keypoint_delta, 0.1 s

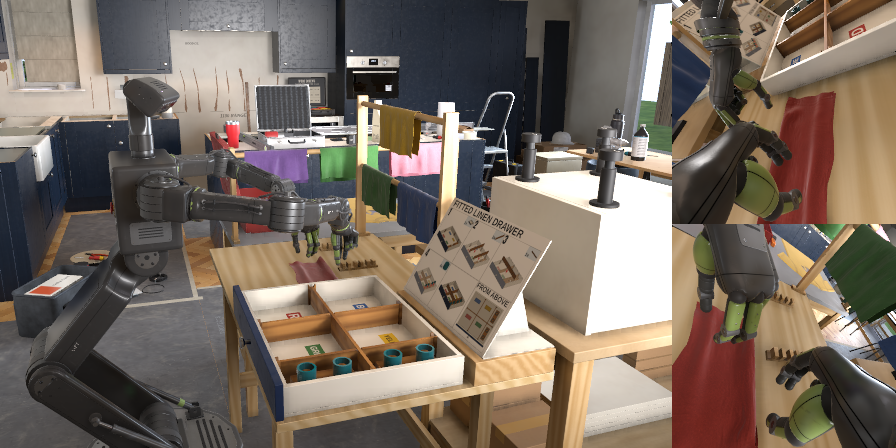R 16 633 1776, 0 100 1, 26 -1 97, 38, tips 15 20 124, 24 73 126, 6 73 125, -10 40 66, -22 39 59. L -105 637 1856, 1 100 0, -77 1 64, 38, tips 15 -20 125, 24 -74 126, 6 -74 126, -10 -40 66, -22 -39 59. Base. Camera 717, 0 28 96, 100 0 0

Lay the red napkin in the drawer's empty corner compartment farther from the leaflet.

R492508510506500493493500505t500500500i500501500m500500500r500500499l500500500 L498509486503499509497499489t500500500i500500500m500501500r500500500l500499499 B500500500
